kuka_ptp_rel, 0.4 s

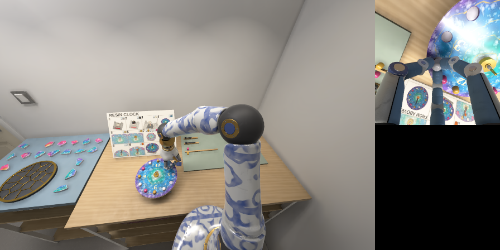R joints 8 26 44 112 -23 51 -43, 428 194 93, 0 0 -100, -2 100 0, 11, tips 0 -15 146, 11 6 146, -11 6 146. Torso joints 529. Base. Camera 25 142 704, 77 -8 -64, -10 -99 0

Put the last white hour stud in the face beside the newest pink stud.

PTP_REL {A1 -0.97, A2 0.88, A3 -0.69, A4 0.51, A5 -0.90, A6 -1.21, A7 1.08}
GRIP(0.0)
